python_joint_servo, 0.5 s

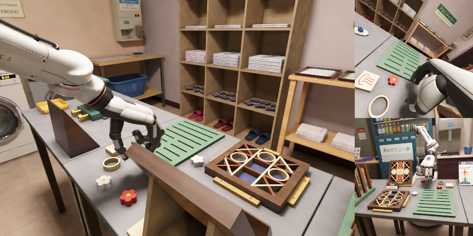R joints -26 -8 126 -52 44 54, 532 150 74, 2 -2 -100, 97 -22 2, 58, tips 21 27 177, 34 106 178, 9 107 178, -14 57 93, -30 55 85. Torso joints 303. Base. Camera 237 -324 416, 64 65 -40, 71 -71 -2
arm.servo_j([-0.456, -0.143, 2.201, -0.901, 0.769, 0.950])
arm.gripper.move(0.058)
arm.move_thumb(0.021, 0.027, 0.177)
arm.move_index(0.034, 0.106, 0.178)
arm.move_middle(0.009, 0.107, 0.178)
arm.move_ring(-0.014, 0.057, 0.093)
arm.move_little(-0.030, 0.055, 0.085)
torso.move(0.303)
base.move(0.000, 0.000, 0.000)

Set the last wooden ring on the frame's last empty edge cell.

arm.servo_j([-0.681, -0.147, 2.225, -0.972, 0.885, 1.112])
arm.move_thumb(0.021, 0.026, 0.177)
